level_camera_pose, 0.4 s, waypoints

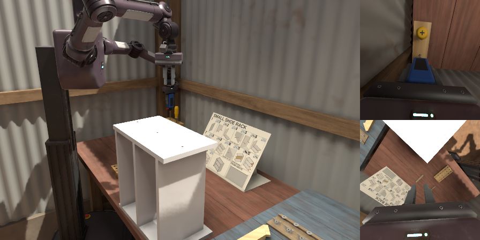R -45 200 1141, 0 100 1, -99 0 12, 20. L -71 501 1973, 1 100 -2, -83 0 -56, 42. Base. Camera 711, 0 31 95, 100 -1 0
R489550535500600501401500512020 L482625743501600498417500444042 B500500500

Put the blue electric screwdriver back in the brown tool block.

L482634743501600498417500444032
